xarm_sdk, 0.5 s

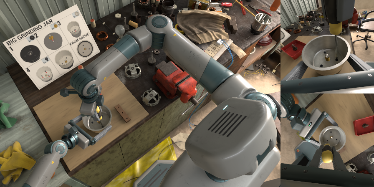R 508 81 207, 0 0 -100, 63 -78 -1, 32. L 541 77 69, 15 -85 -50, -98 -17 0, 121. Base. Camera 109 201 1080, 35 -33 -88, -68 -73 0
right.set_servo_cartesian([507.9, 81.4, 207.2, -179.6, 0.0, 39.2])
right.set_gripper_position(210)
left.set_servo_cartesian([540.7, 76.8, 69.2, -179.9, -60.1, -80.1])
left.set_gripper_position(805)
base.move(0.0, 0.0, 0.0)

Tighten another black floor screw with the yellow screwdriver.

right.set_servo_cartesian([507.9, 81.5, 199.3, -179.8, 0.3, 18.1])
right.set_gripper_position(0)
left.set_servo_cartesian([540.7, 76.6, 69.4, -180.1, -60.1, -80.0])
left.set_gripper_position(744)
base.move(0.1, -0.1, 0.0)
